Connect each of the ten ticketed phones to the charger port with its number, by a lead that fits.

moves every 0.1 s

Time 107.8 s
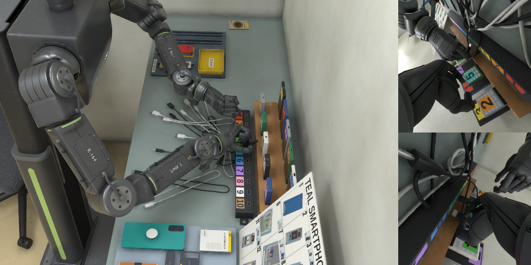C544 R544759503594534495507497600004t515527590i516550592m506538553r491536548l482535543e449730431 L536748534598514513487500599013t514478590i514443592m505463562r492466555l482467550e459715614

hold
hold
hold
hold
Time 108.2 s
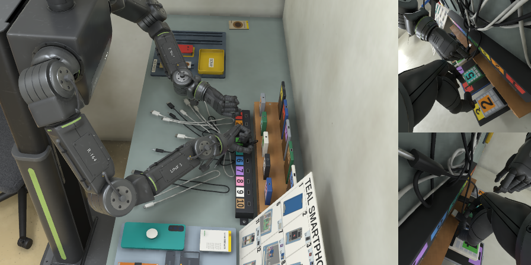C544 R544759503594534495507497600004t515527590i516550592m506538553r491536548l482535543e449730431 L536748534598514513487500599013t514478590i514443592m505463562r492466555l482467550e459715614

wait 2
R500501499
R500502499
hold
R499502500
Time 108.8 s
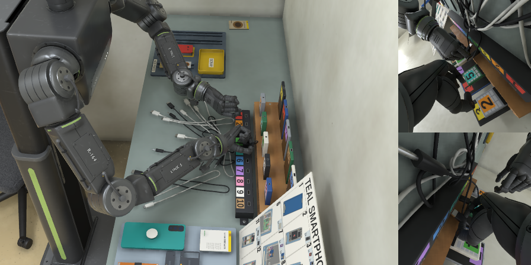C544 R544760503594534495507497600004t515527590i516550592m506538553r491536548l482535543e449730432 L536748534598514513487500599013t514478590i514443592m505463562r492466555l482467550e459715614

R499502500
R498502500
R497502500
R496501500500501500500
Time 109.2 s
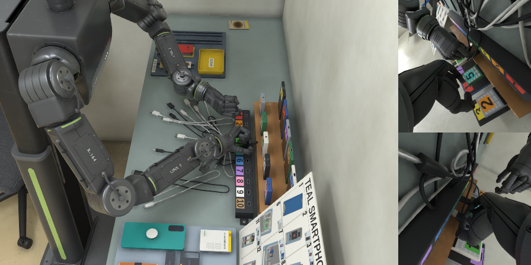C544 R544760503594534495507497600004t515527590i516550592m506538553r491536548l482535543e449731432 L536748534598514513487500599013t514478590i514443592m505463562r492466555l482467550e459715614

R495501500t500505498
R495500500500502500500t500506497r500500499
R495500500t501507497i501493497
R494500500t501508497i501492496
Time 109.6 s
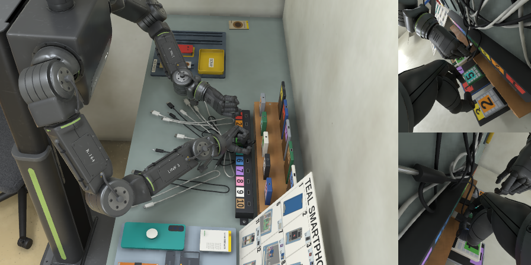C544 R543761503594534493508497600004t514528590i515550592m506538553r491536547l482535543e447732433 L536748534598514513487500599013t514478590i514443592m505463562r492466555l482467550e459715614

R494500499499501500500t501509496i501491495
R495500499t502510496i502490495
R496500499500501500500t502511495m500500499
hold
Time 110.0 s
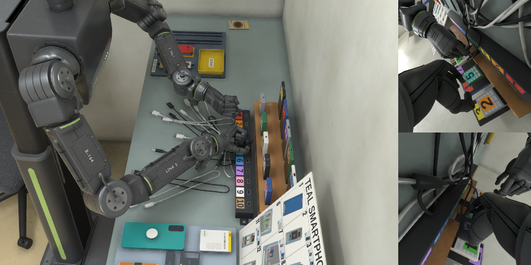C544 R542760503594534492509498600003t514528590i515550592m506538553r491536547l482535543e446732433 L536748534598514513487500599013t514478590i514443592m505463562r492466555l482467550e459715614

Ri502489494
hold
hold
hold
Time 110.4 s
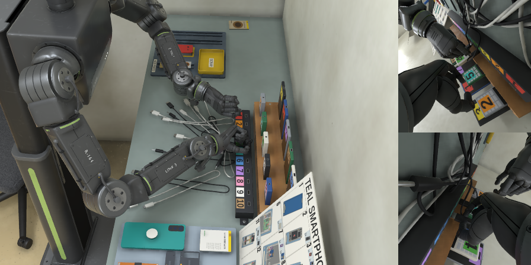C544 R542760503594534492509497600003t514528591i516550592m506538552r491536547l482535543e446733433 L536748534598514513487500599013t514478590i514443592m505463562r492466555l482467550e459715614

R498501499500498500500
R498501499500497500500
R498501500500501500500
R499502500500505500500
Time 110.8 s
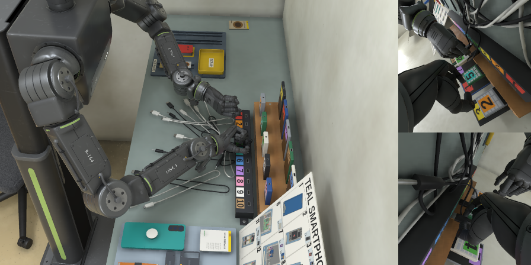C544 R542760503594534494508497600003t514528591i516550592m506538552r491536547l482535543e446732432 L536748534598514513487500599013t514478590i514443592m505463562r492466555l482467550e459715614

hold
R498502499499500500500
hold
hold
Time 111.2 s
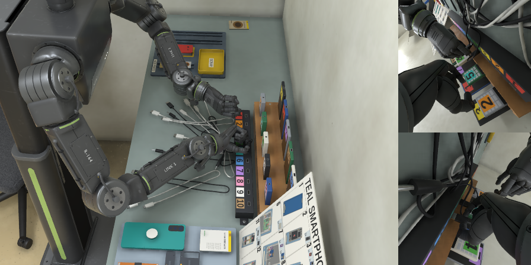C544 R542761503594534491510498599003t513528591i516550592m506538552r491536547l482535543e445733434 L536748534598514513487500599013t514478590i514443592m505463562r492466555l482467550e459715614

hold
hold
R499501499500502500500
R499500499500504500500
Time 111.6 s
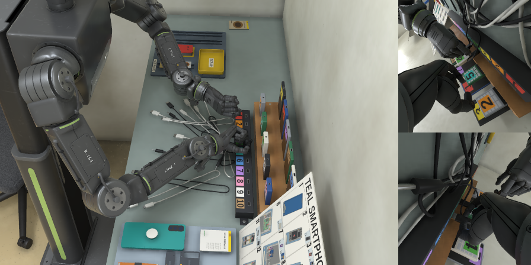C544 R542761503594534491510498599003t513528591i516550592m506538552r491536547l482535543e445733433 L536748534598514513487500599013t514478590i514443592m505463562r492466555l482467550e459715614

R499500499500507500500
R499500499500509500500
R498501499500510500500
R498501499500509500500
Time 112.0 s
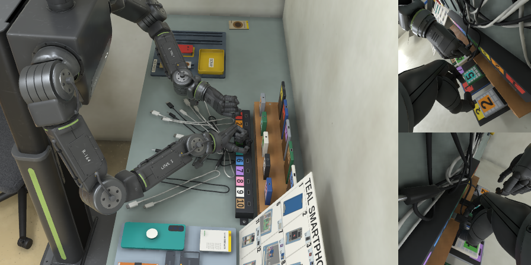C544 R542761503592534483520497598003t514528591i516550592m506538552r491536547l482535543e442736438 L536748534598514513487500599013t514478590i514443592m505463562r492466555l482467550e459715614

R498502499500508500500
R499502499500506500500
R499503499
hold
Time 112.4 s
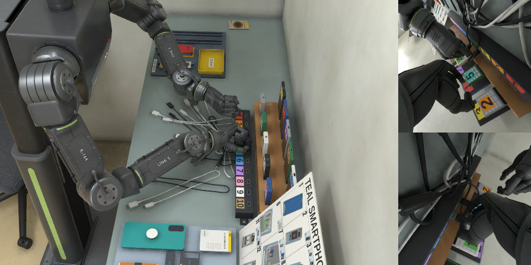C544 R541761503591534477525497597003t513528591i516550592m506538552r491536547l482535543e439738443 L536748534598514513487500599013t514478590i514443592m505463562r492466555l482467550e459715614

hold
hold
hold
R499500499t503512494i502488493
R499499499
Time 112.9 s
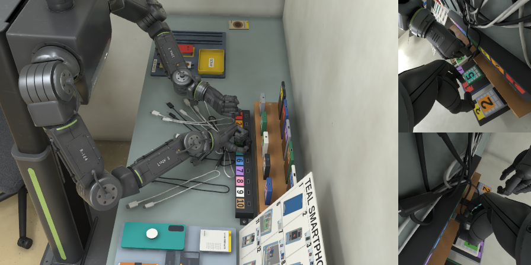C544 R541761503591534477526497597003t514528591i516550592m506538552r491536547l482535543e439738443 L536748534598514513487500599013t514478590i514443592m505463562r492466555l482467550e459715614

R499498499
R500497499t502513493
hold
hold
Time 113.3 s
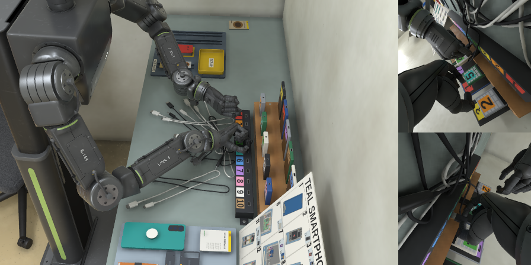C544 R542760503591534477526497597003t514528591i518550592m506538552r491536547l482535543e439738443 L536748534598514513487500599013t514478590i514443592m505463562r492466555l482467550e459715614

Rt501509496i499490495l500500499
R499499500t501506497i498493496
hold
Ri501494497
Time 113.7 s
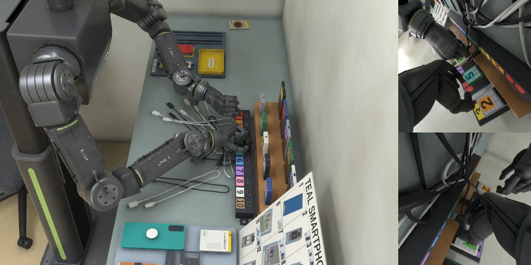C544 R542760503591534477526497597004t514527591i515549592m506538552r491536547l481535542e439738443 L536748534598514513487500599013t514478590i514443592m505463562r492466555l482467550e459715614

hold
hold
hold
R498496499
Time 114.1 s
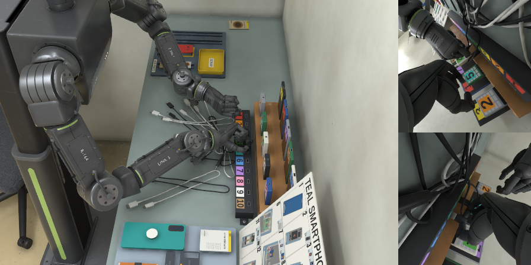C544 R542760503591534477526497597004t514527591i516549592m506538552r491536547l481535542e439738443 L536748534598514513487500599013t514478590i514443592m505463562r492466555l482467550e459715614

R497492499
R496487497500499501500
R494484496
R490485494500497505500
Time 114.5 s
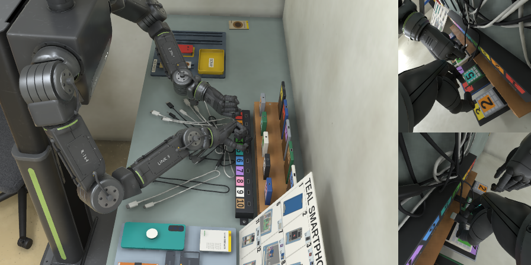C544 R540756502591535477525498597004t514527591i516549592m506538552r491536547l481535542e440737440 L536748534598514513487500599013t514478590i514443592m505463562r492466555l482467550e459715614

R485487493501494508500
R481489490501491513500
R477491489501488516500t501509496i501493497
R474493488501487519500t501510495i501492496
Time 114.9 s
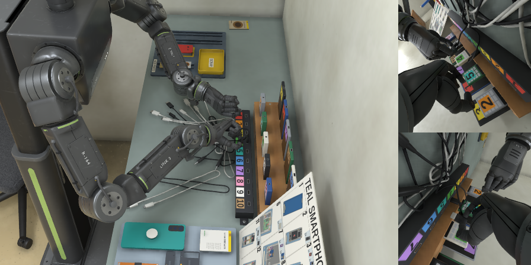C544 R534753500587547487515500599004t514527591i516549592m506538552r491536547l481535542e444731428 L536748534598514513487500599013t514478590i514443592m505463562r492466555l482467550e459715614

R473495488500487521500t501511494i501491495
R474496488500488522500t502512494i501490494
R475498488499489523500t502513493i502488494
R476499489499490523500t502514493
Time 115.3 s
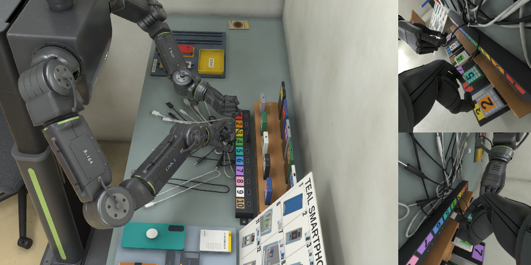C544 R526753496574567497502502600004t514527591i515549592m506538552r491536547l481535542e451719415 L536748534598514513487500599013t514478590i514443592m505463562r492466555l482467550e459715614

R477501490499490523500
R478502492498491524500i503488493
R479503493498491524500
R481504494497492524500
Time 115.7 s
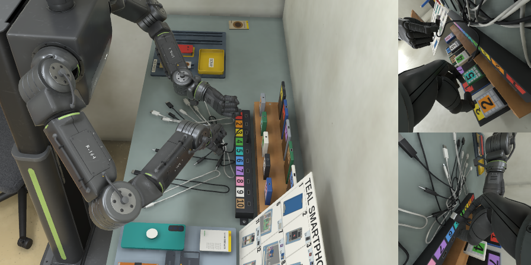C544 R518754493555584502491504600004t514527592i515548592m506538552r491536547l481535542e457709409 L536748534598514513487500599013t514478590i514443592m505463562r492466555l482467550e459715614

R482505494497493524500
R483506494496493524500
R483506495496493524500
R483507496495494524500
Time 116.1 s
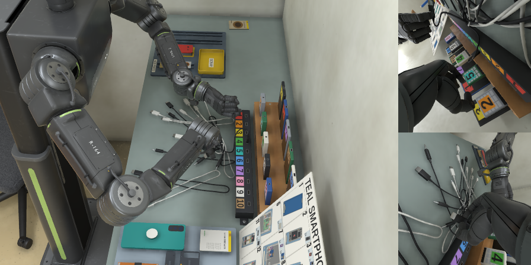C544 R512757491531595501482505598004t514527592i515548591m506538552r491536547l481535542e461705409 L536748534598514513487500599013t514478590i514443592m505463562r492466555l482467550e459715614

R483508496495494524500
R483508496495494524500t502513493i502491495
R484508496496494523500t502512494i502492496
R484509496496494523500t501511494i501493496
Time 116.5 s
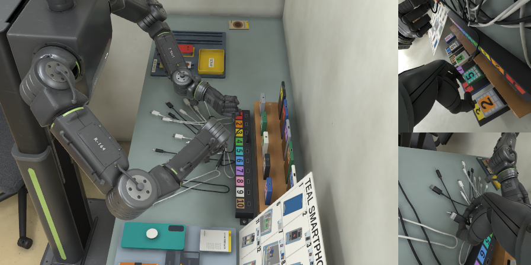C544 R506760490505600497474504597004t514527592i516548592m506538552r491536547l481535542e466704413 L536748534598514513487500599013t514478590i514443592m505463562r492466555l482467550e459715614

R483510496496494523500t501508496i501495498e515499516
R482513496495493523500i500495498e517496516
R482515496495494522500e518495517
R483520495496495519500e516497516
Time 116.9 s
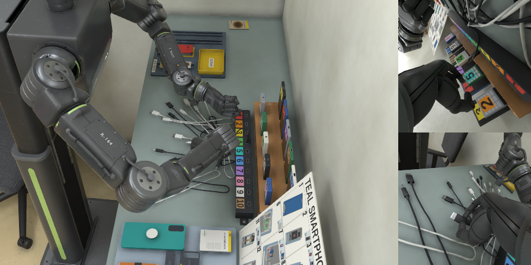C544 R499764489479597491466502594004t514527592i515549592m506538552r491536547l481535542e470704418 L536748534598514513487500599013t514478590i514443592m505463562r492466555l482467550e459715614

R484522495497496516500e512498515
R487523496498497510500e509499512
R490521497499498505500e505501508
R493517498
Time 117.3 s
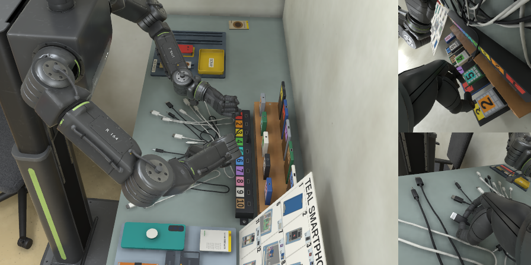C544 R495772487469594488463500593004t514527592i515549592m506538552r491536547l481535542e474703422 L536748534598514513487500599013t514478590i514443592m505463562r492466555l482467550e459715614

R494513498
hold
hold
Rt501508495i501494497
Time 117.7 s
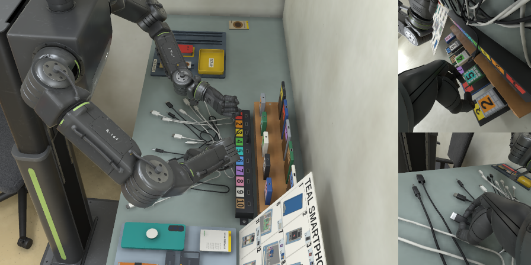C544 R494774487469594488463500593004t514527591i515549592m506538552r491536547l481535542e473704422 L536748534598514513487500599013t514478590i514443592m505463562r492466555l482467550e459715614

Rt501510495i501493496
Rt501511495i502492496
Rt502512494i502490495
Rt502513493i502489494
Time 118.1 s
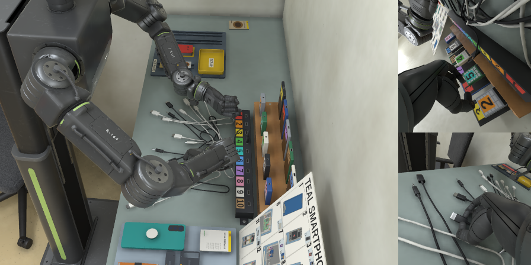C544 R494774487469594488463500593004t514527591i516549592m506538552r491536547l481535542e473704422 L536748534598514513487500599013t514478590i514443592m505463562r492466555l482467550e459715614

Rt501511494i501491495m500500501l500500501
Rt501505497i500498498m500499504r500498502
Rt500498500i499505500m500499507r500499505l501499504
Rt500495499i499508500m500500507r500499505l501498504
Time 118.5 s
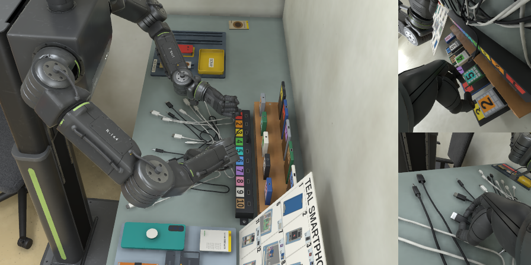C544 R494774487469594488463500593005t514527590i515551591m506536557r491535550l482534545e473704422 L536748534598514513487500599013t514478590i514443592m505463562r492466555l482467550e459715614

Rt500494500i499508501m500500505r500499504
R499500500m500500504r500500502
Rt500499500i500502500r500500502l500500501
Rr500500502l500500501
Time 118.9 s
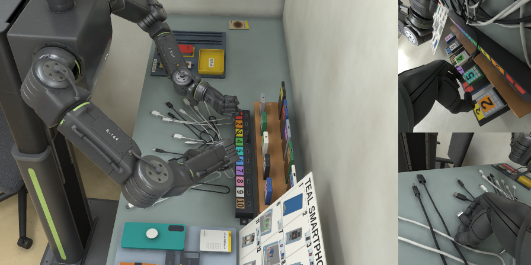C544 R494774487469594488463500593013t514522590i514557592m506536562r492534553l482533547e473704422 L536748534598514513487500599013t514478590i514443592m505463562r492466555l482467550e459715614

Ri500499500l500500501
Rr500500502l500500501
Rl500500501
Rr500500501l501500501
Rl501500501
hold
Rt500498500i500502500l500500501
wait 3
R499499500
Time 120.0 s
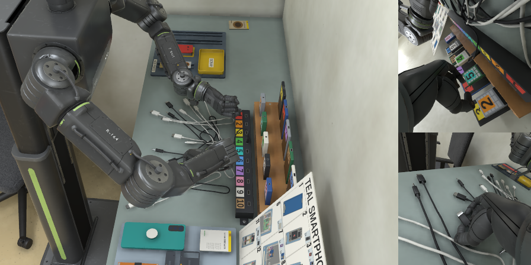C544 R494774487469594488463500593014t514521590i514558592m506536562r492534556l482533550e473704422 L536748534598514513487500599013t514478590i514443592m505463562r492466555l482467550e459715614

R499495500
R499491500
R501485500500502501500
R504483500500504501500
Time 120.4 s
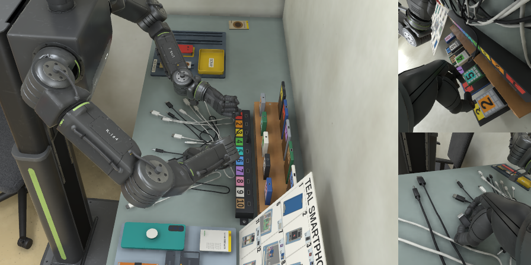C544 R494773487469594488463500593015t514521590i514559592m506536562r492534556l482533550e473704421 L536748534598514513487500599013t514478590i514443592m505463562r492466555l482467550e459715614

R508484501500508502500
R513489501499511503500
R517493502499514505500
R520497503499516505500
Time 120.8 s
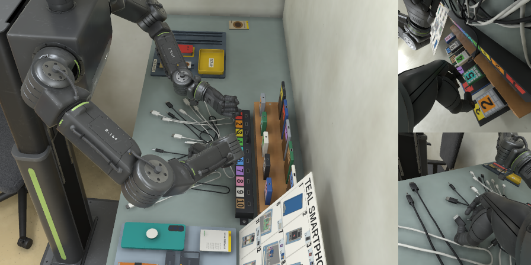C544 R498768487464593491474500596015t514521590i514559592m506536562r492534556l482533550e474702421 L536748534598514513487500599013t514478590i514443592m505463562r492466555l482467550e459715614

R519498503499515505500
R516499502499514504500
R510499501
hold
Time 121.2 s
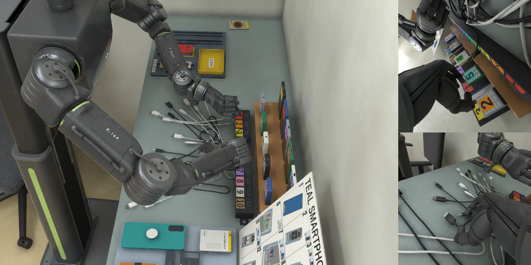C544 R504768488458591496489500599015t514521590i514559592m506536562r492534556l482533550e475703422 L536748534598514513487500599013t514478590i514443592m505463562r492466555l482467550e459715614

hold
hold
hold
R497500499502503499500
R495500499504506498500i500499500
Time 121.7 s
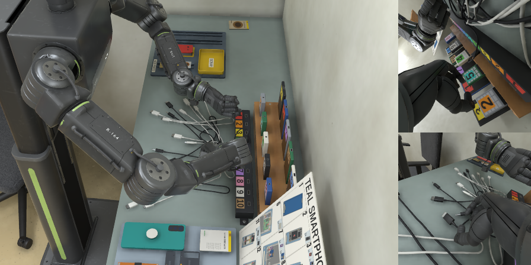C544 R504767489458591496490500600015t514521590i514559592m506536562r492534556l482533550e475703422 L536748534598514513487500599013t514478590i514443592m505463562r492466555l482467550e459715614

R493500498508510496500
R490500497510513494500e477503475
R489500496512516493500t500503500i500497499m500500499r500500499
R488500496513518493500t500502500i500499500m499500500r500499500
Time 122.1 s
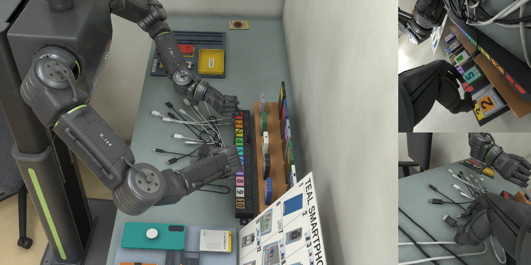C544 R502768489463592508501492600014t514521590i514558592m506536562r492534556l482533550e468704415 L536748534598514513487500599013t514478590i514443592m505463562r492466555l482467550e459715614

R488502497514518493500i500498499r500500499
R489504498513517493500i500500501r500500501
R490506498511514494500t500501500i500498500r500501500
R493508498508511495500t501500500i500500501
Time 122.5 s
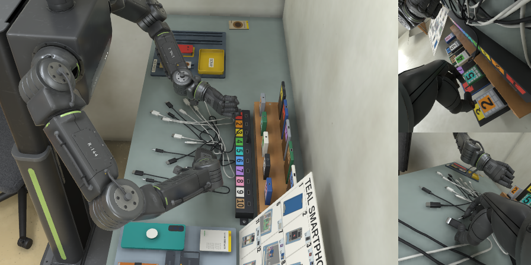C544 R499769488475592530521475594011t514523590i514556592m505536562r492534556l482533550e457707407 L536748534598514513487500599013t514478590i514443592m505463562r492466555l482467550e459715614

R495510499505507497500
R497512499i500501500
R498511500r500499500
R499509500
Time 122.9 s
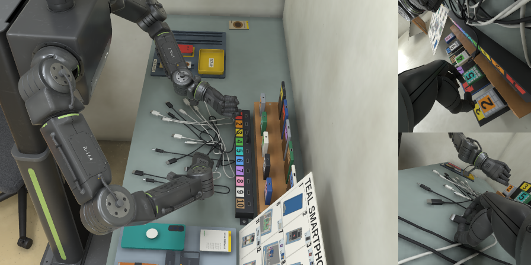C544 R498772488479591536526470592011t515523590i514556592m505536562r492534555l482533550e453710406 L536748534598514513487500599013t514478590i514443592m505463562r492466555l482467550e459715614

R499505500t499500500
R499503500
hold
Rt499502501i500497500m501500500
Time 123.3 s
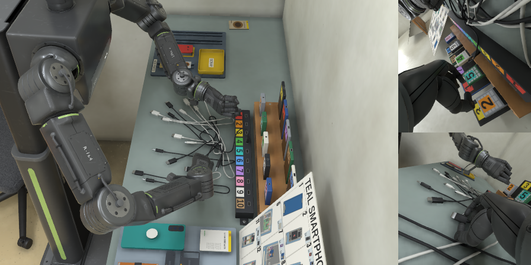C544 R498773488479591535526471592011t515523590i514557592m505536562r492533555l482533550e453710407 L536748534598514513487500599013t514478590i514443592m505463562r492466555l482467550e459715614

R499502500501500500500t499504501i500495500
hold
Rt499504500i501495500
Ri501495500
